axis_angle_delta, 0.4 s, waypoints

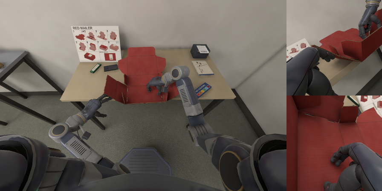R 509 -73 778, -1 -2 -100, 52 85 -2, 44, tips 15 17 124, 24 77 125, 6 76 125, -10 40 66, -21 39 60. L 390 208 794, 48 -42 -77, -72 31 -62, 96, tips 15 12 123, 23 -104 125, 6 -106 125, -10 -40 66, -21 -39 59. Base. Head 0 55. Camera 102 0 1318, 57 0 -82, 0 -100 0

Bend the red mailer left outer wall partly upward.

right position: -0.2 -0.2 -1.1; rotation: -0.83 0.56 0.02 2.1; gripper: 4.5; thumb: 0.0 0.0 0.0; index: 0.1 -0.1 0.0; middle: 0.0 0.0 0.0; ring: 0.0 0.0 0.0; little: 0.1 0.0 0.0
left position: 1.1 -5.3 3.8; rotation: 0.40 0.46 -0.79 15.7; thumb: 0.0 0.0 0.0; index: 0.1 -0.3 0.0; middle: -0.1 0.0 0.1; ring: 0.0 0.0 0.0; little: 0.0 0.0 0.0
base: 0.0 0.0 0.0
